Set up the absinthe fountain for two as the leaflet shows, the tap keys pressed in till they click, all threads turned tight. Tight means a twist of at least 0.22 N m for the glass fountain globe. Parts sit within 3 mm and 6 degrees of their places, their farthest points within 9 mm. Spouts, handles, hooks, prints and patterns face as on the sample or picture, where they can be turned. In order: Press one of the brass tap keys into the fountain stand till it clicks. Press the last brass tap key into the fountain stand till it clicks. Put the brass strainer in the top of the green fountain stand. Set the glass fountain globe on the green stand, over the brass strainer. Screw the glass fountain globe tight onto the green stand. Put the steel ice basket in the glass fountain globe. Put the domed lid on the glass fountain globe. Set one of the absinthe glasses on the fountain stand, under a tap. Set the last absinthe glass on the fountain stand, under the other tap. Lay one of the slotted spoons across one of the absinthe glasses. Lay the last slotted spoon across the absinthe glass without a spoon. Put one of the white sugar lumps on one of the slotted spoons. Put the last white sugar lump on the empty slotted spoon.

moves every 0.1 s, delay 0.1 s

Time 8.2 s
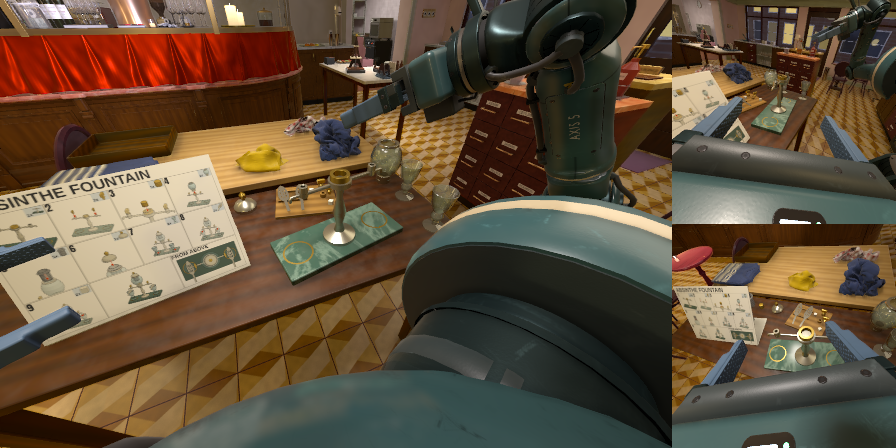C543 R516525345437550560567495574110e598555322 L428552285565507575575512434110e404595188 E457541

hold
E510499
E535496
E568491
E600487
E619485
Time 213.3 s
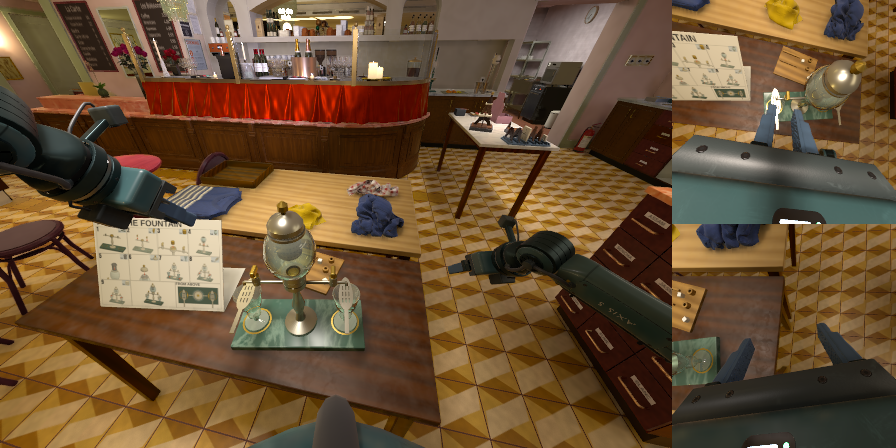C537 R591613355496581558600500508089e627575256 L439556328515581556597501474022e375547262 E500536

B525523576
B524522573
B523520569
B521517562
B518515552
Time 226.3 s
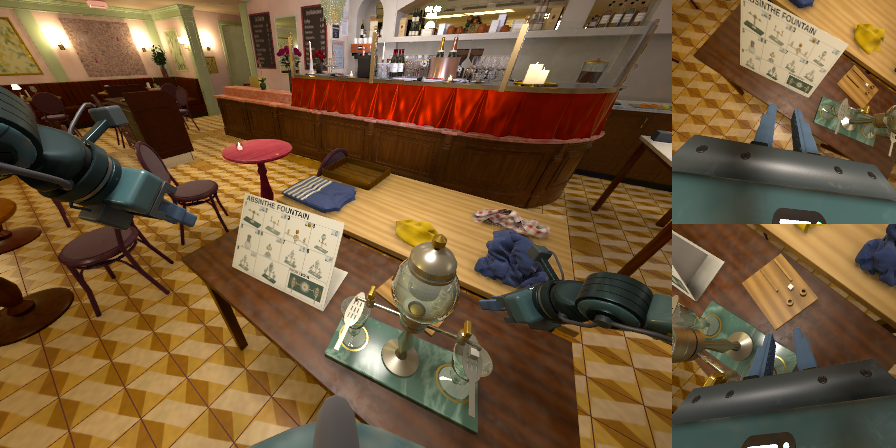C537 R591612330486581557596498526026e638547239 L439557328515581556597501474022e375548262 E500536

hold
hold
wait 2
R500500499
hold
hold
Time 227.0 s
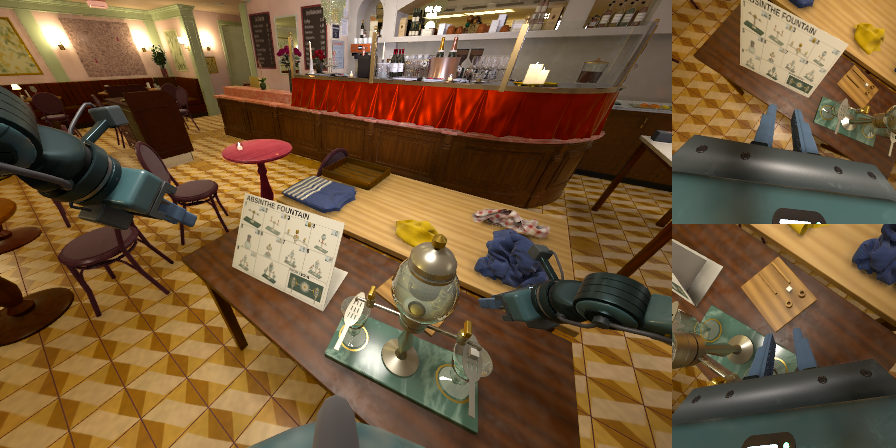C537 R591612330486581557597499525026e638546239 L439557328515581556597501474022e375548262 E500536

hold
B500500498
B500501492
B500503484
B500506476
B500508468
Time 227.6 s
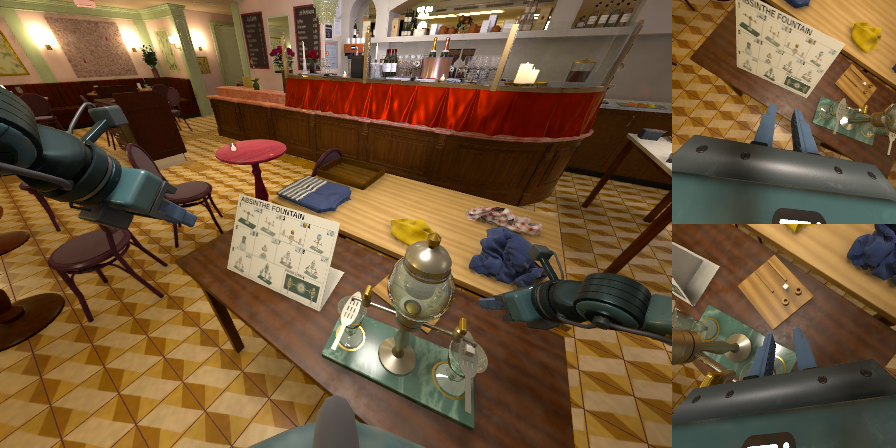C537 R591612330486581557597499525026e638546239 L439557328515581556597501474022e375548262 E500536

B501509460
B501510452
R500501500 B501511446
B501513440
B501514435
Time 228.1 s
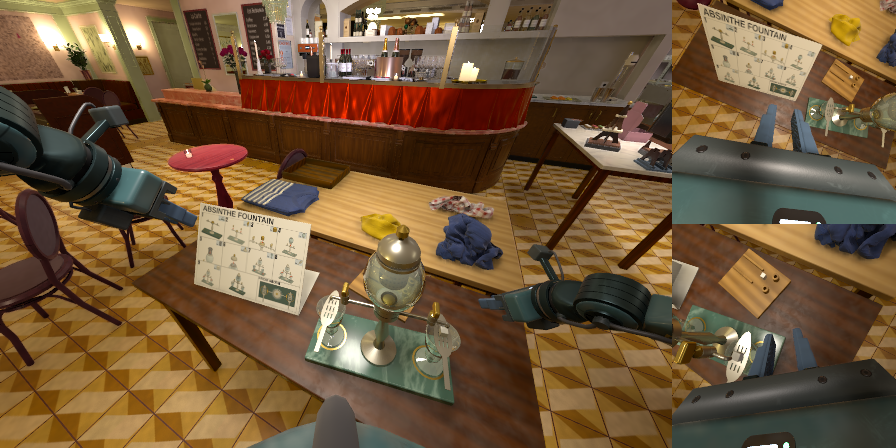C537 R591612330486581557597499525026e638546239 L439557328515581556596501474022e375548262 E500536

B501515429
B502516425
B502517422
B502518420
B502518418
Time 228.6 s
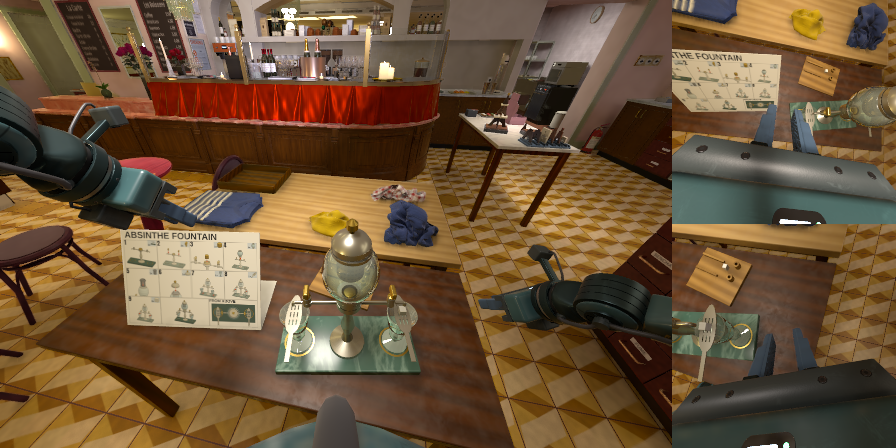C537 R591612330486581557597499525026e638546239 L439557328515581556596501474022e375548262 E500536

B502518417
B502517418
B502518417
B502517419
B502517423
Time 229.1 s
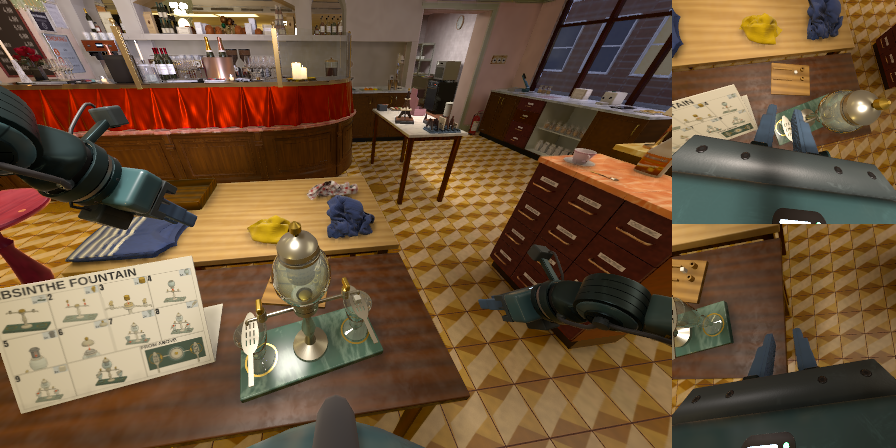C537 R591612330486581557597499525026e638546239 L439557328515581556596501474022e375548262 E500536

B502516427
B501515430
B501514434
B501513440
B501511447
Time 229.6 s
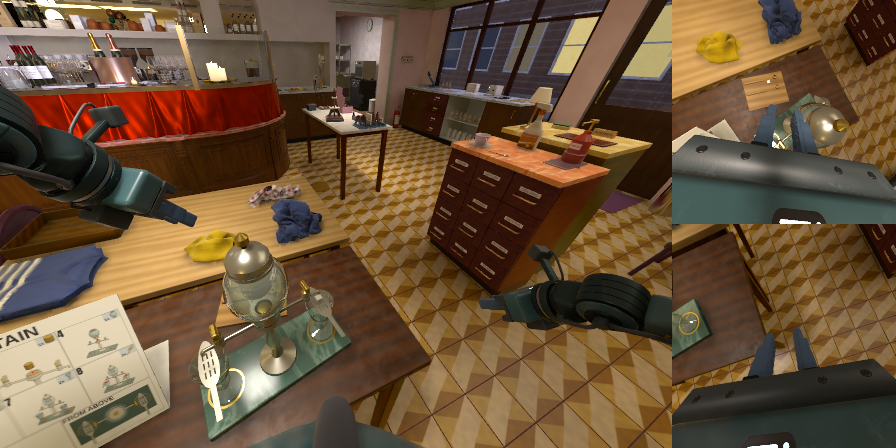C537 R591612330486581557597499525026e638546242 L439557328515581556597501474022e375548259 E500536

B501510453
B501509460
B501507467
B500505476
B500503484
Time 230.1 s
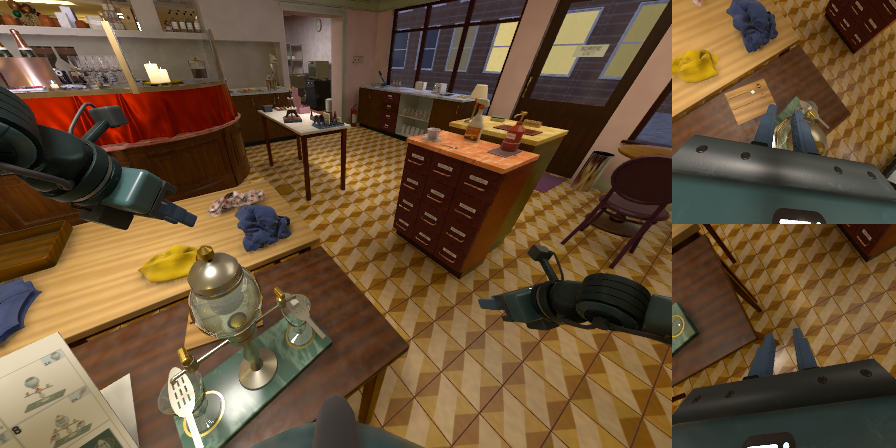C537 R591612330486581557597499525026e638546239 L439557328515581556597501474022e375548262 E500536

B500502493
hold
hold
hold
hold
L496503503500499500508
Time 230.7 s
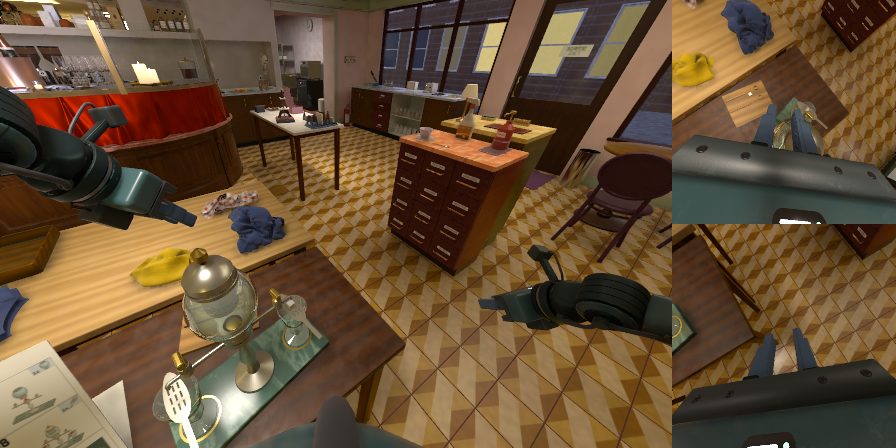C537 R591612330486581557597499525026e638547239 L439557328515581556596501474022e375548262 E500536

L491508507500497500500
L484514513499494500500
L478521519499491500500
L474529523499489500500
L473535526499487500500
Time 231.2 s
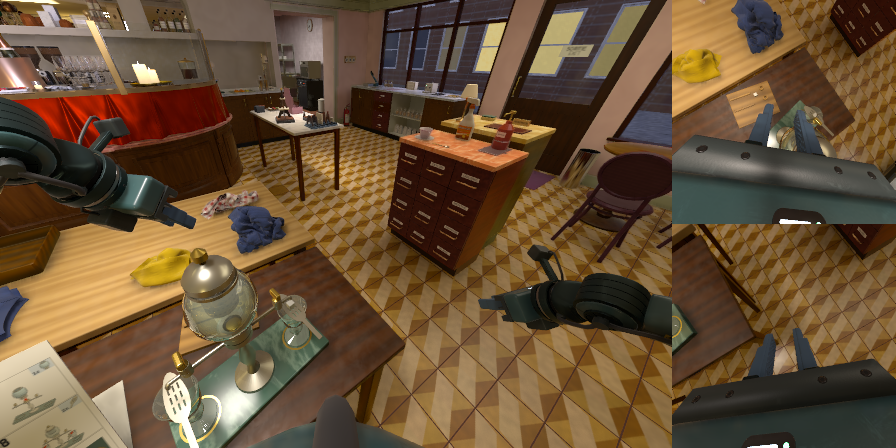C537 R591612330486581557597499525026e638547239 L429566336508582557599500486030e374550259 E500536

L475538527499486500500
L478541527499486500500
L481543526499486500500
L483545526499487500500
L486546525499487500500
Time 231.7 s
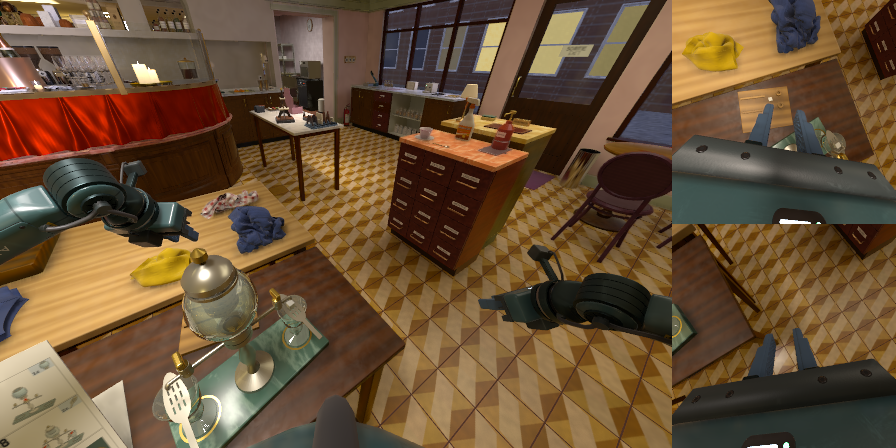C537 R591612330486581557597499525026e638547239 L417589350494584554599500512030e376557262 E500536

L487545524499488500500
L488547522499488500500
L490548520499488500500
L492549518500489500500
L494551516499490500500e515518512
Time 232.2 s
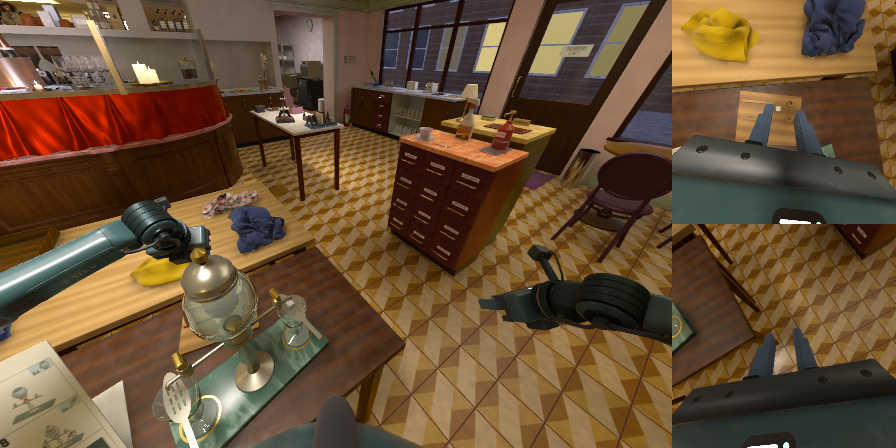C537 R591612330486581557597498525026e638547239 L412612360483585550595500531030e383568269 E500536

L496552512499491500500
L499551508500491500500
L502552502500492499500
L505551498500493499500
L507545495500495500500
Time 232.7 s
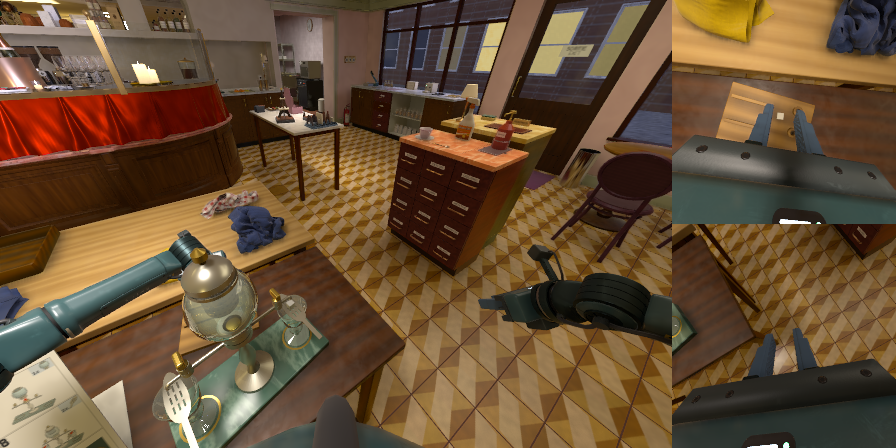C537 R591612330486581557597499525026e638546239 L411643364475586545588500548030e392579273 E500536

L508539494500496500500
L506527495
L503516496500499500500
L502507498
hold
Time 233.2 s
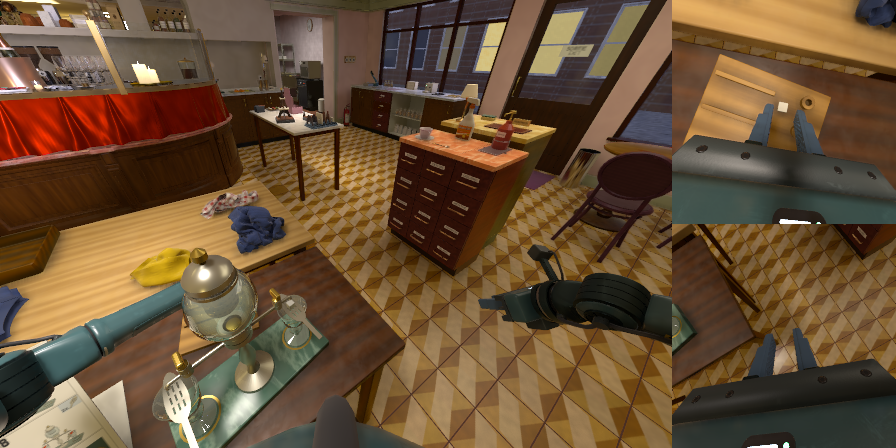C537 R591612330486581557597499525026e638546239 L413656361474586544586500551030e397585273 E500536

L500500500
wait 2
L498503502
L497506505
L495511508
L495515510
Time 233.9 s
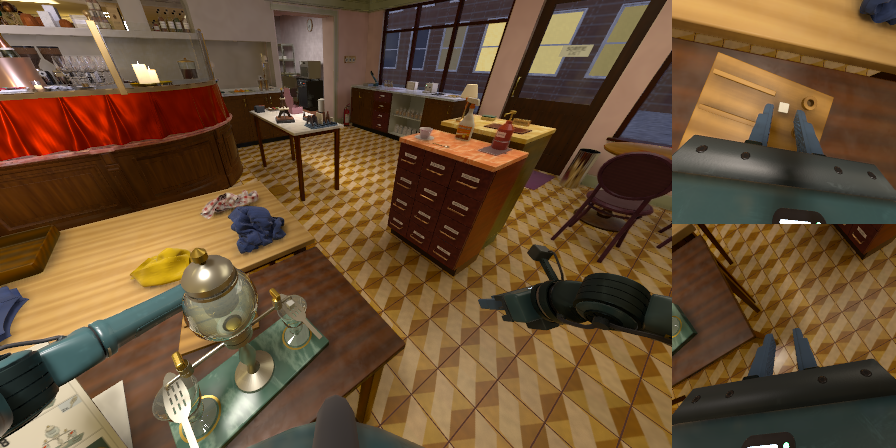C537 R591612330486581557597499525026e638546239 L412658363474586544586500551030e399586275 E500536

L495516508
L498513505
L499510502
L500508500
L499505500
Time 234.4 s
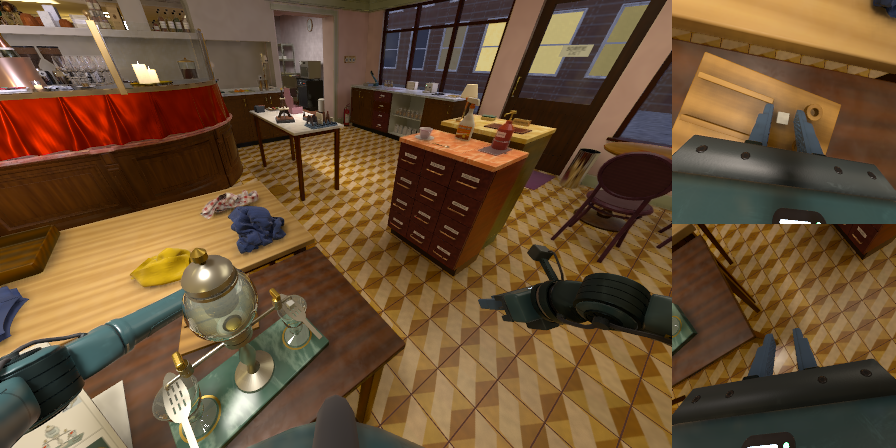C537 R591612330486581557597499525026e638546239 L411665366474586544586500551030e403588277 E500536

hold
hold
L501500500499500500484
hold
hold
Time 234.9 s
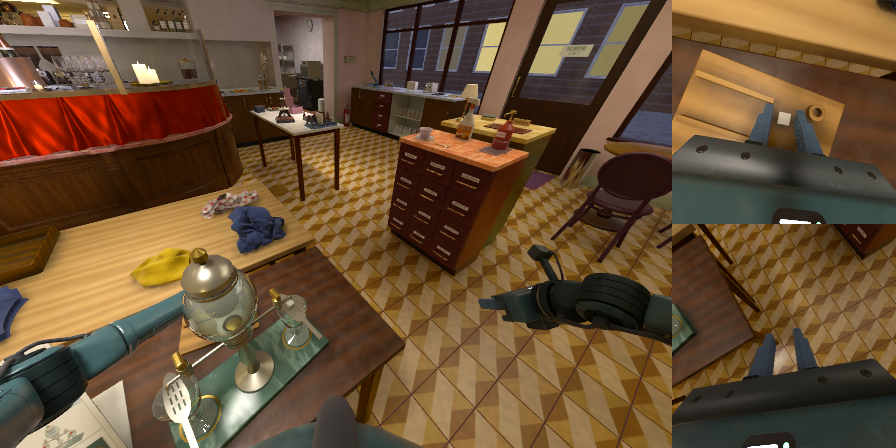C537 R591612330486581557597499525026e638546239 L411666365474586543586501551020e403588277 E500536

hold
L500499500
L500494500
L500488500
L500480500
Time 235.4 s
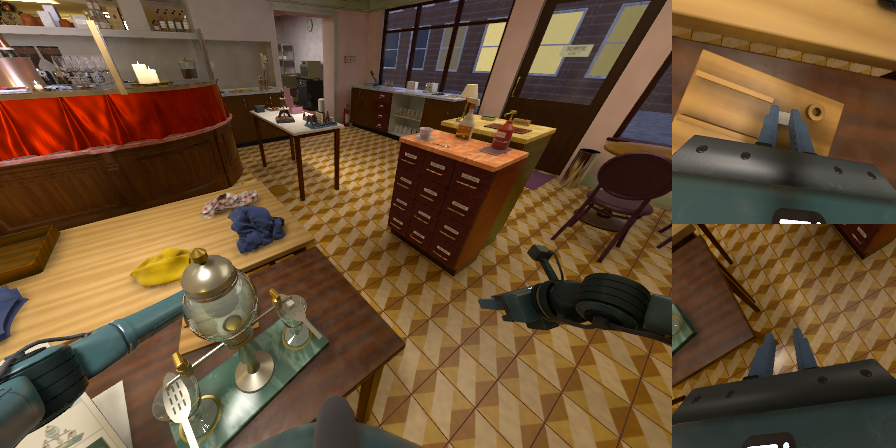C537 R591612330486581557597499525026e638546239 L411664365474586543586501551016e402587277 E500536

L499471500500501500500
L499463500500504500500
L498458500500506500500
L500452499500508500500
L502450497500510500500e478475494
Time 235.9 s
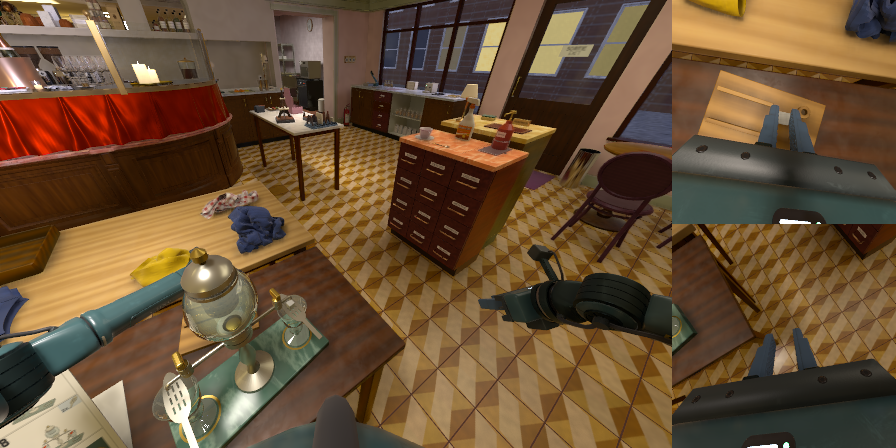C537 R591612330486581557597499525026e638547239 L410646366476586545589501545016e393579274 E500536

L505449495500512500500
L507450494500512500500
L510451494500511500500
L511450492500511500500
L512451491499509500500
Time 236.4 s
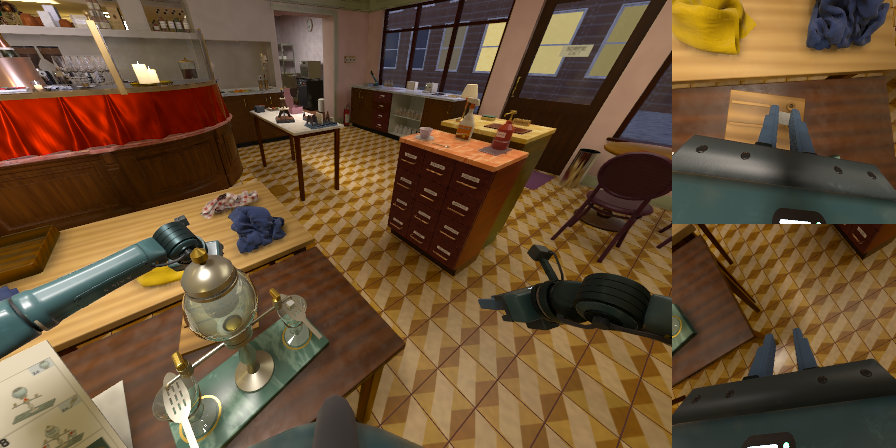C537 R591612330486581557597499525026e638546239 L414618363486586550597501525016e384567270 E500536

L512452490499507500500
L512458490500506500500
L510465490500504500500
L507477493500502500500
L504486496500502500500
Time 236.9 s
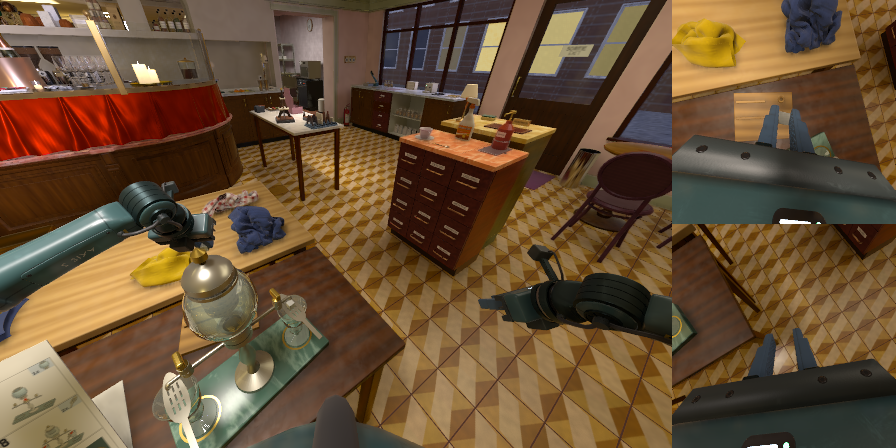C537 R591612330486581557597499525026e638547239 L420594358492586551599501514016e381561270 E500536

L502493498
hold
hold
hold
B497501505
B490503517
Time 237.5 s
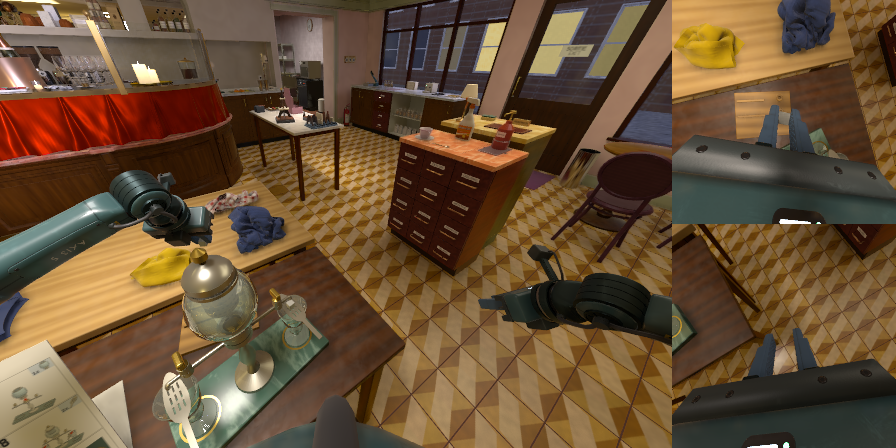C537 R591612330486581557597499525026e638546239 L421593357492586551599501513016e381560269 E500536

B479505535
B470507551
B464508561
B462508563
L501500500 B465507558
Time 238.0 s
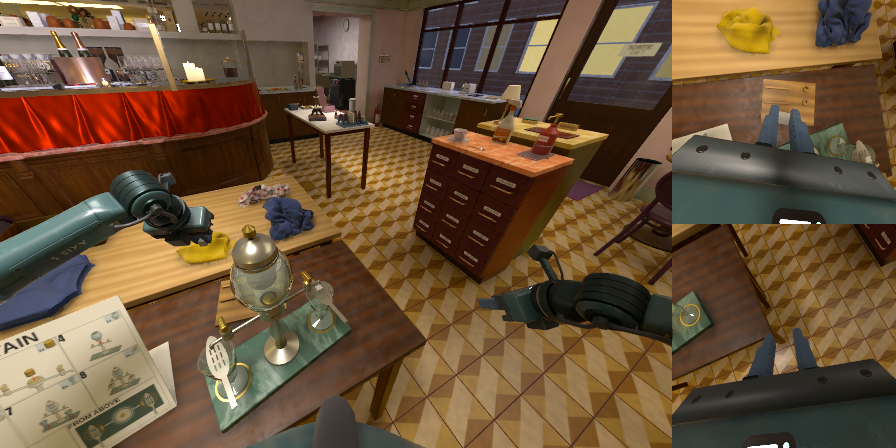C537 R591612330486581557597498525026e637547240 L421593357492586551599501513016e380560265 E500536

B471506548
B481505533
B492502515
hold
hold
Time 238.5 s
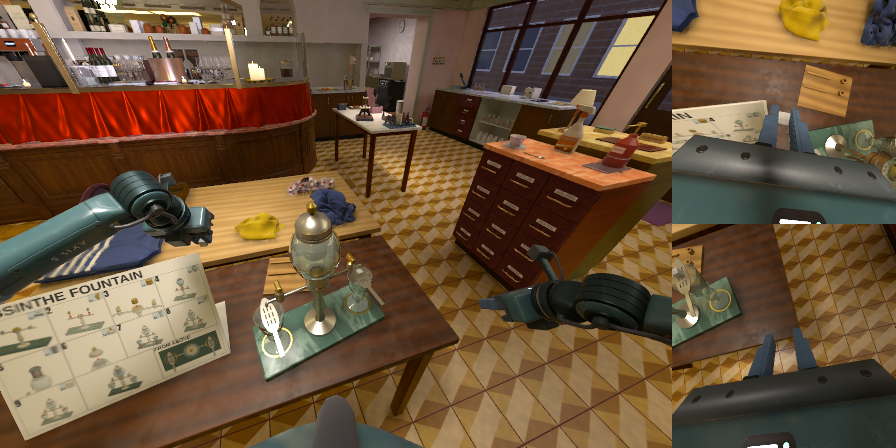C537 R591612330486581557597498525026e638547239 L421593357493586551599501513016e381560270 E500536

hold
hold
hold
hold
L502501499500504500500
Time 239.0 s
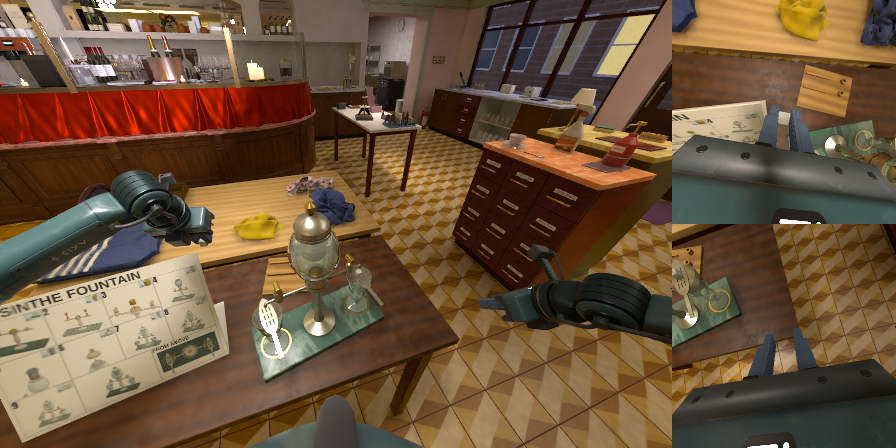C537 R591612330486581557597499525026e638546239 L421593357492586551599501513016e381560270 E500536

L503503497500508500500
L505505496500511500500
L507506495500513500500
L507506494500515500500
L508507493500517500500
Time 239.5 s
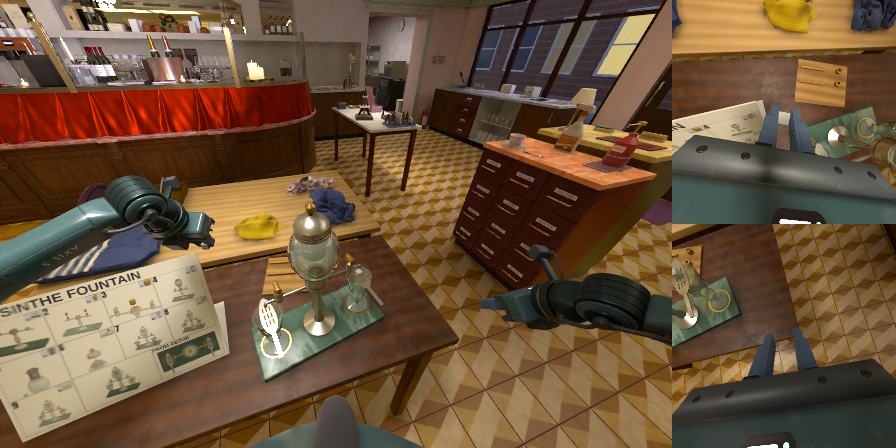C537 R591612330486581557597499525026e638546239 L424595355503586551600501492016e379560266 E500536

L509508493500518500500
L509509492500518499500
L509509491499517499500
L510509490499517500500
L512511489500517500500
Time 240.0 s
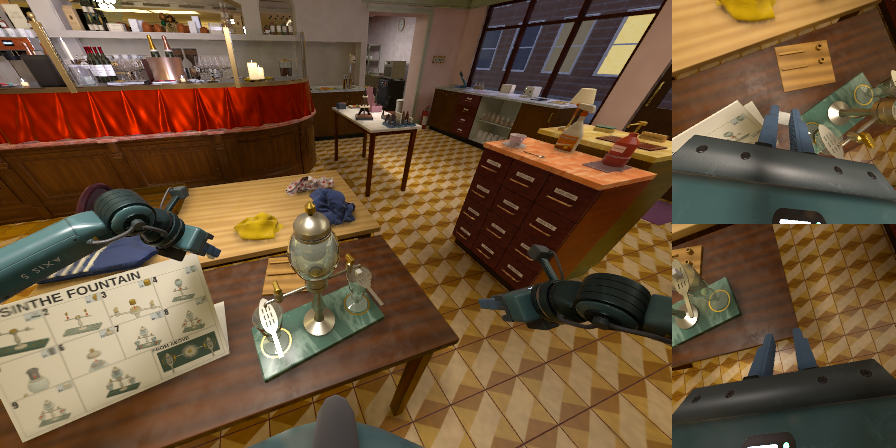C537 R591612330486581557597499525026e638546239 L428599351519586548593501463016e377560262 E500536

L513513487500517500500
L514516484500517500500
L516519482500518500500
L518521480500518500500
L520522477500517500500
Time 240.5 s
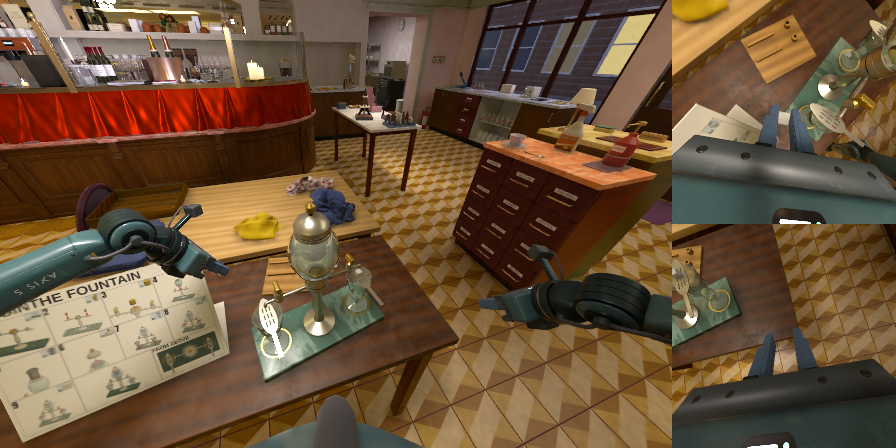C537 R591612330486581557597499525026e638546239 L436607343533586539576501435016e376562259 E500536

L522525474500517500500
L523526473499517500500
L522525475499515500500
L518521479500512500500
L513516484500509499500
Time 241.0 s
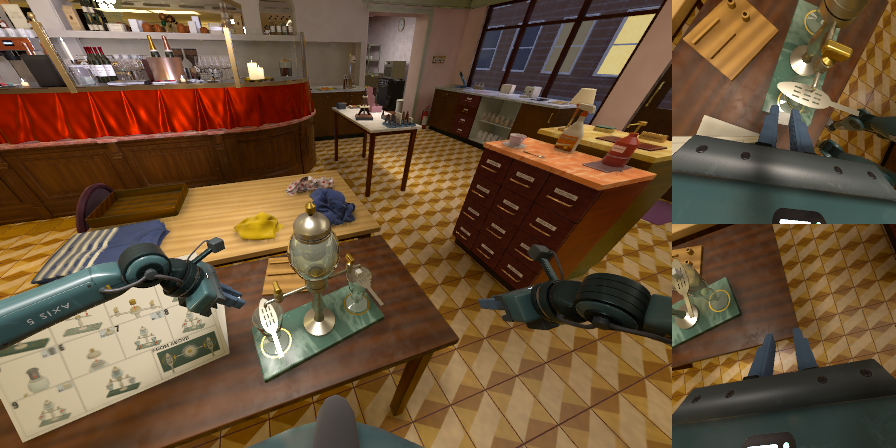C537 R591612330486581557597499525026e638546239 L448621329543586528553501415016e376565257 E500536

L508510489500506499500
L504504496
hold
L500500500
hold
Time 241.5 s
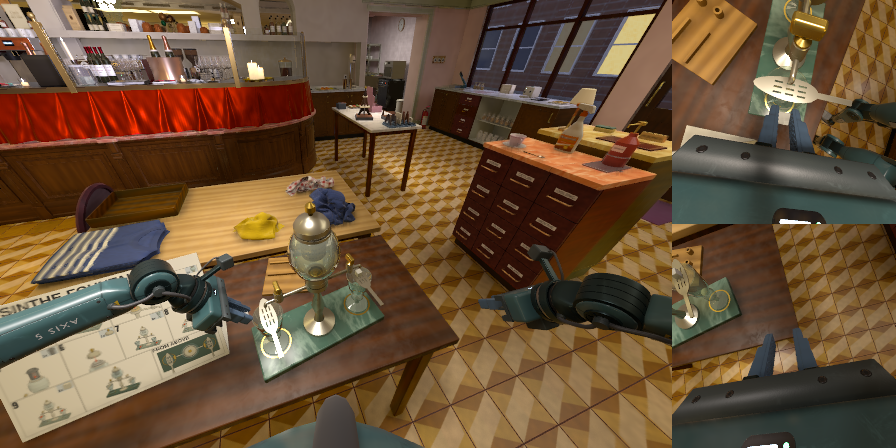C537 R591612330486581557597499525026e638546239 L451624325546585525547500412016e377566256 E500536

L500500500
L503502502
L508503505
L513505507
L517506509
L517505509
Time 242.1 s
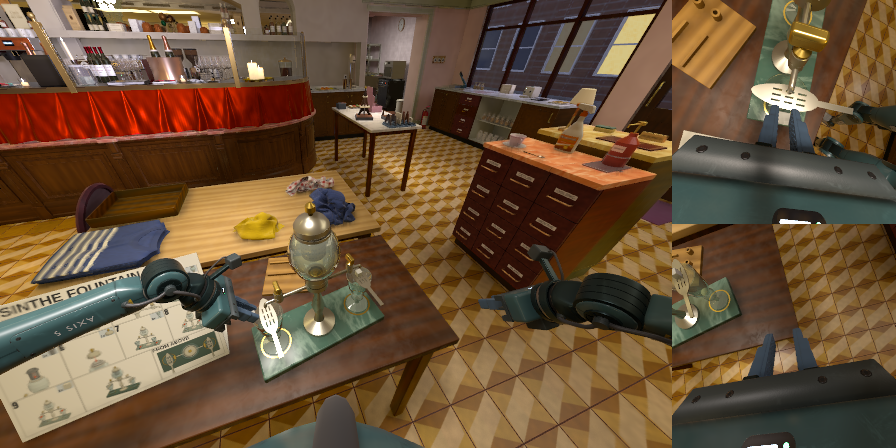C537 R591612330486581557597499525026e638546239 L457626329546585525547500412016e380570261 E500536

L515503508500500501500
L511502506
L508503505
L505504503
L501504501500500500510
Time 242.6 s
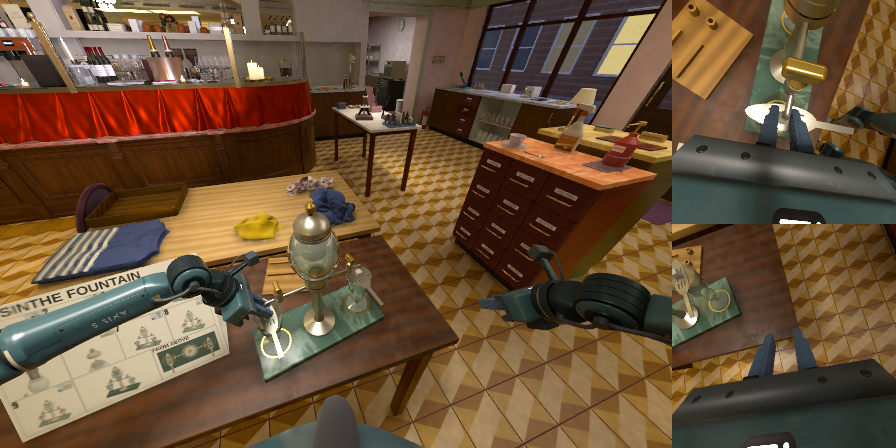C537 R591612330486581557597499525026e638546239 L462628331545586524547500412016e384574265 E500536

L500502500
hold
hold
L499499499
L496497498
L492494495
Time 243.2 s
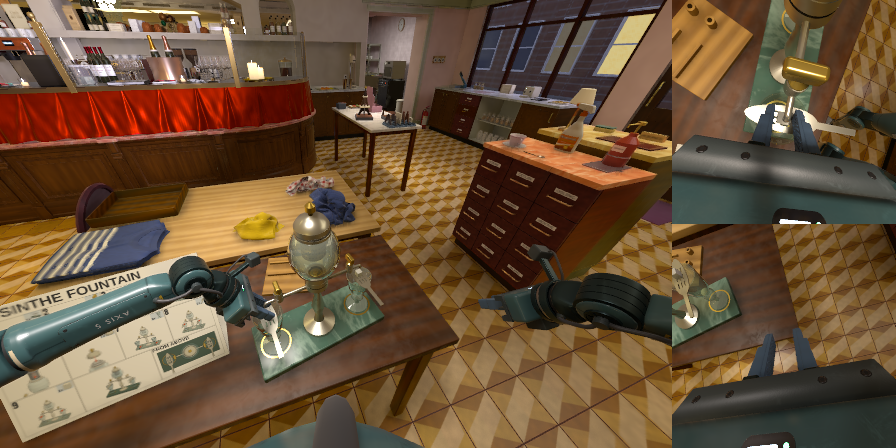C537 R591612330486581557597499525026e638546239 L461628331545586524547500412026e383574265 E500536

L486490492
L481488490
L484489491
L489493494
L495496497
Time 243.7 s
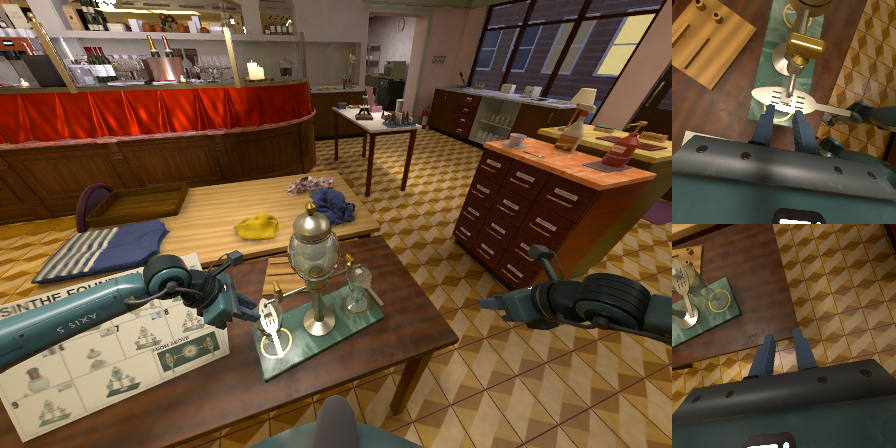C537 R591612330486581557597499525026e638546239 L454623327545586525547501412026e378568259 E500536

hold
hold
hold
R500500500500500500540 L496499499500500500540
R500500500500500500540 L492497497500500500540
R500500500500500500540 L487493493500500500540
